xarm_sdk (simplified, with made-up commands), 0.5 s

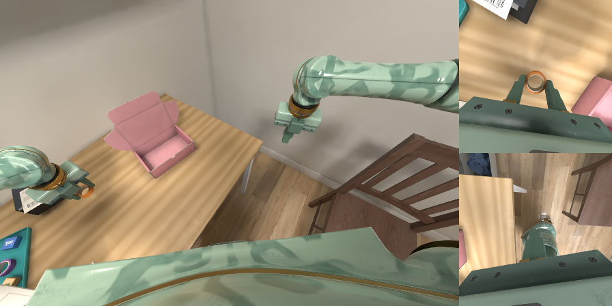R 428 -227 211, 1 0 -100, -39 -92 0, 0. L 367 459 108, 12 16 -98, 79 -61 0, 40. Base. Head -6 57. Camera 135 -8 603, 55 -6 -83, -11 -99 0
right.set_servo_cartesian([428.5, -227.1, 210.9, -180.0, -0.5, -22.9])
right.set_gripper_position(0)
left.set_servo_cartesian([367.4, 459.0, 108.0, -180.0, -11.4, 52.6])
left.set_gripper_position(310)
base.move(0.0, 0.0, 0.0)
head.move(-6.5, 56.5)

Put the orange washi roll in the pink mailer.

right.set_servo_cartesian([428.3, -227.2, 210.9, -179.9, -0.4, -22.9])
right.set_gripper_position(3)
left.set_servo_cartesian([475.8, 346.8, 107.3, -180.3, -11.8, 45.9])
left.set_gripper_position(270)
base.move(-0.1, 0.1, 0.0)
